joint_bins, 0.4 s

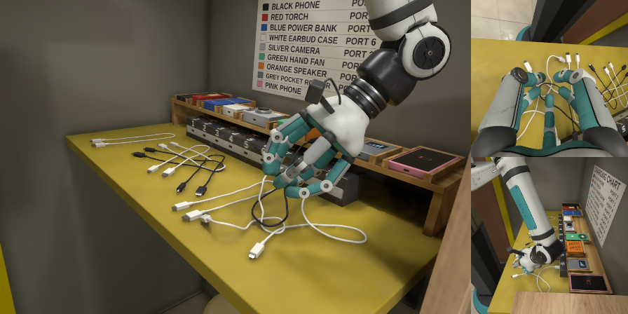R joints 40 75 74 -2 71 -73, 389 -280 105, -51 39 -77, 76 62 -20, 33, tips 0 -24 147, 23 -8 147, 15 20 147, -14 19 147, -23 -7 147. Torso joints 964. Base. Camera 28 -582 300, 62 71 -34, 77 -64 5

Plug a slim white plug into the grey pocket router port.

116 124 140 97 117 103 53 128 128 128 128 128 128 128 128 128 128 128 128 128 128 128 128 128 128 128
